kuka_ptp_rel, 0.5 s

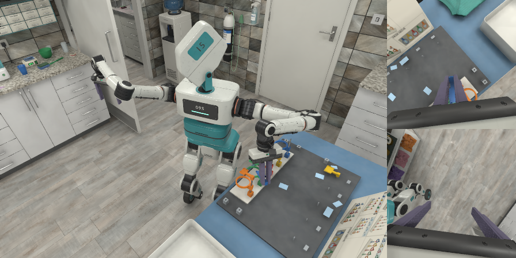R joints 117 16 67 98 62 100 59, 170 -604 235, 0 0 -100, 0 -100 0, 128. L joints 133 77 -109 115 -87 104 -107, 404 417 188, 19 17 -97, 62 -79 -2, 14. Torso joints 326. Base. Camera 1150 454 1079, -69 -34 -64, -41 91 -5

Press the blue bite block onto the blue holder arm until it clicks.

L: PTP_REL {A1 2.22, A2 -1.42, A3 6.14, A4 11.95, A5 11.53, A6 2.39, A7 8.42}
L: GRIP(0.5)
